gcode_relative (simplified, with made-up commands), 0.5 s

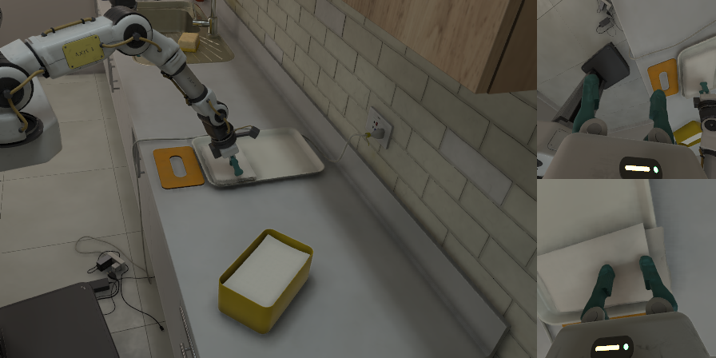R 606 -156 41, 37 -7 -93, -20 -98 0, 36. L 418 185 277, 0 0 -100, 64 -77 0, 72. Camera 23 -1176 855, 46 67 -59, 86 -51 10

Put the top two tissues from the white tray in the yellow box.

T1 G91 G1 X-2.7 Y-0.9 Z-9.8 A-0.4 B-0.5 C0.0 S36.0
